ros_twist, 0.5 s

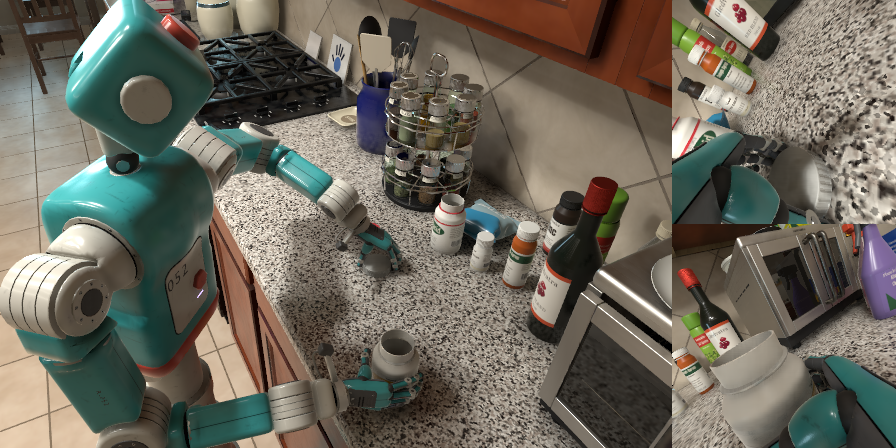R 372 48 62, 24 96 -17, 97 -25 0, 63, tips 10 -12 79, 14 74 80, 3 74 80, -8 75 78, -18 72 65. L 285 309 13, 0 0 -100, -98 -20 0, 62, tips 10 5 82, 14 -67 83, 3 -67 83, -8 -67 80, -18 -65 70. Camera 434 -414 674, -25 76 -61, 95 31 0

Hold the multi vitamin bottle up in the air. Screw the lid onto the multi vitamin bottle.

right_twist: {linear: {x: 0.000, y: 0.000, z: 0.000}, angular: {x: 0.00, y: 0.00, z: 0.00}}
right_gripper: {position: 0.063}
right_thumb: {thumb_x: 0.000, thumb_y: -0.004, thumb_z: -0.001}
right_index: {index_x: 0.000, index_y: 0.004, index_z: -0.001}
right_middle: {middle_x: 0.000, middle_y: -0.015, middle_z: 0.000}
right_ring: {ring_x: 0.000, ring_y: -0.014, ring_z: 0.002}
right_little: {little_x: 0.000, little_y: -0.006, little_z: 0.003}
left_twist: {linear: {x: 0.000, y: 0.000, z: 0.000}, angular: {x: 0.00, y: 0.00, z: 0.00}}
left_gripper: {position: 0.036}
left_thumb: {thumb_x: 0.000, thumb_y: 0.005, thumb_z: 0.000}
left_index: {index_x: 0.000, index_y: 0.009, index_z: -0.001}
left_middle: {middle_x: 0.000, middle_y: 0.013, middle_z: 0.000}
left_ring: {ring_x: 0.000, ring_y: 0.014, ring_z: 0.000}
left_little: {little_x: 0.000, little_y: 0.017, little_z: 0.004}
